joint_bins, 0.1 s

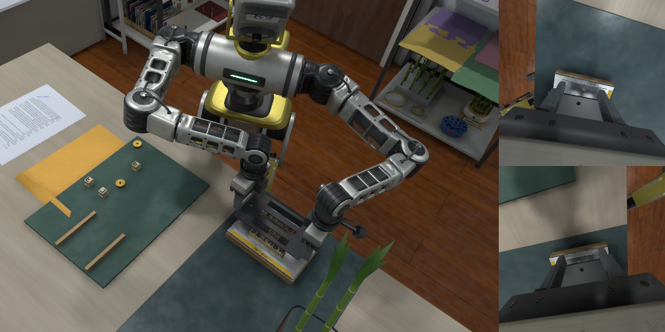R joints 94 -1 -95 93 -85 86 -153, 344 87 89, -1 -3 -100, -92 40 0, 60. L joints 75 59 -71 104 -98 98 109, 440 293 92, 1 2 -100, 92 -39 0, 60. Torso joints 299. Base. Camera 1051 139 1075, -64 -5 -77, -23 97 13

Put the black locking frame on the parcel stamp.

126 127 127 126 127 127 127 139 127 127 127 126 126 126 126 139 128 128 128 128
